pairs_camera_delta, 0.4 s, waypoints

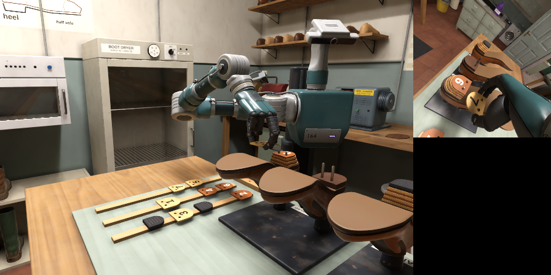R 143 13 705, -1 98 22, 56 19 -80, 43, tips 15 17 124, 24 74 125, 6 75 125, -10 42 58, -21 41 52. Base. Camera 1208, 1 -97 -23

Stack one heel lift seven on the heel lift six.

position x=+20 y=+3 z=+0 grip=-16 thumb thumb_x=+1 thumb_y=+10 thumb_z=-1 index index_x=+0 index_y=-5 index_z=-1 middle middle_x=+0 middle_y=-5 middle_z=-1 ring ring_x=+0 ring_y=+1 ring_z=-1 little little_x=+0 little_y=+1 little_z=-1 | base forward=+0 left=+0 turn_left=+0.0
